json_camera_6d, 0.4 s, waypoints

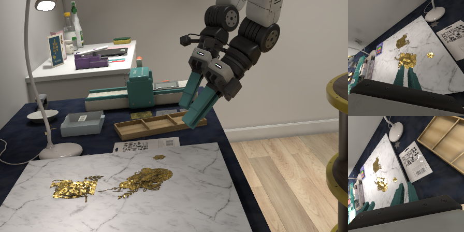R 30 -34 1286, -40 91 -13, 19 21 96, 13. L 37 11 1086, -62 78 -8, 33 35 88, 13. Camera 464, -9 -95 -29
{"right": {"position": [0.030, -0.034, 1.286], "rotation": [-0.899, -0.355, 0.255, 0.187, 0.214, 0.959], "gripper": 0.013}, "left": {"position": [0.037, 0.011, 1.086], "rotation": [-0.714, -0.515, 0.474, 0.333, 0.346, 0.877], "gripper": 0.013}}

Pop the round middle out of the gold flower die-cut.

{"right": {"position": [0.110, 0.001, 1.257], "rotation": [-0.752, -0.380, 0.539, 0.249, 0.593, 0.766], "gripper": 0.013}, "left": {"position": [-0.021, 0.029, 1.126], "rotation": [-0.869, -0.451, 0.204, 0.206, 0.047, 0.978], "gripper": 0.013}}
